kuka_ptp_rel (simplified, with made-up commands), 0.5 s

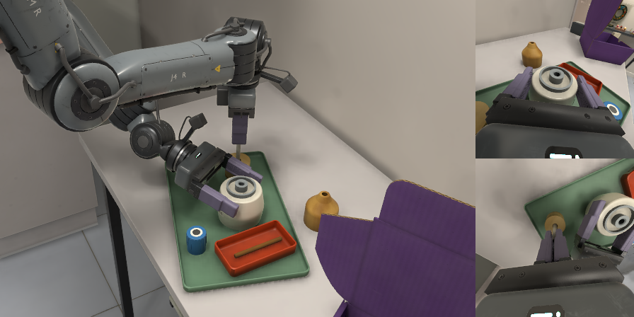R joints 9 -6 -44 77 -32 -87 -105, 333 82 103, 0 0 -100, 2 -100 0, 7. L joints -21 -10 -15 64 -15 26 155, 344 -46 63, 86 -46 -23, -48 -88 0, 84. Torso joints 727. Base. Camera 319 -773 704, 1 79 -61, 100 1 4

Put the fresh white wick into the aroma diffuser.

R: PTP_REL {A1 -6.36, A2 -3.04, A3 8.28, A4 14.61, A5 -3.42, A6 -13.65, A7 -1.07}
R: GRIP(4.7)
L: GRIP(71.0)
